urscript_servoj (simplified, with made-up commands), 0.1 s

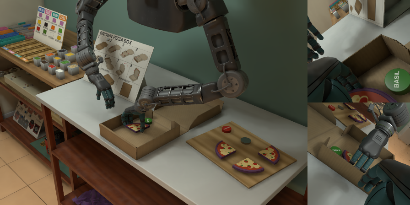R joints -14 59 -41 124 61 -43 -53, 211 -161 948, 0 1 -100, 2 100 1, 88, tips 15 -5 125, 21 98 125, 4 98 125, -12 99 121. L joints 2 37 -67 109 39 -43 -38, 182 17 877, 0 0 -100, 3 100 -1, 64, tips 16 -7 124, 21 -83 125, 4 -89 125, -12 -91 121. Torso joints 593. Base. Camera 1133 1084 1793, -62 -62 -49, -71 71 0
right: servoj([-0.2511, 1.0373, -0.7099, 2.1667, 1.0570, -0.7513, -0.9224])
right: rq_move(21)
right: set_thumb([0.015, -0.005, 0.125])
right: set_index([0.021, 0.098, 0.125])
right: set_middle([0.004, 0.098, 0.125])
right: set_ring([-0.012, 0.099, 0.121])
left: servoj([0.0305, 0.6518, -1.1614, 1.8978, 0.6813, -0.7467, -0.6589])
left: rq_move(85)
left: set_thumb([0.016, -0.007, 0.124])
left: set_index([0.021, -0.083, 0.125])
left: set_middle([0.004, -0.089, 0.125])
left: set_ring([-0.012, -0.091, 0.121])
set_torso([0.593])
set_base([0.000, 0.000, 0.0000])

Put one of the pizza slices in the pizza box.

right: servoj([-0.2519, 1.0393, -0.7088, 2.1698, 1.0560, -0.7522, -0.9196])
right: rq_move(20)
right: set_middle([0.004, 0.099, 0.125])
right: set_ring([-0.013, 0.099, 0.121])
left: servoj([0.0291, 0.6535, -1.1625, 1.8902, 0.6821, -0.7420, -0.6619])
left: rq_move(94)
left: set_thumb([0.017, -0.007, 0.124])
left: set_index([0.021, -0.082, 0.125])
left: set_middle([0.004, -0.088, 0.125])
left: set_ring([-0.012, -0.090, 0.121])
set_base([0.000, 0.000, 0.0001])
